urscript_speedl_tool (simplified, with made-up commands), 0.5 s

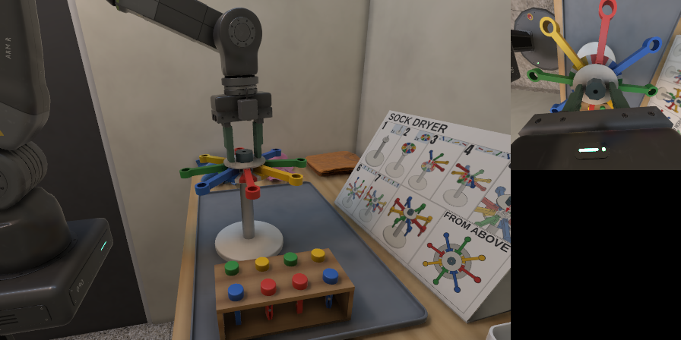R -30 171 542, 0 100 0, 93 0 37, 48. Base. Camera 396, -1 36 93, 100 4 0

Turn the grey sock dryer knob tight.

speedl(in_tool([0.000, 0.000, 0.000, 0.01, 0.00, -0.96]), a=5)
rq_move(143)
set_base([0.000, 0.000, 0.000])
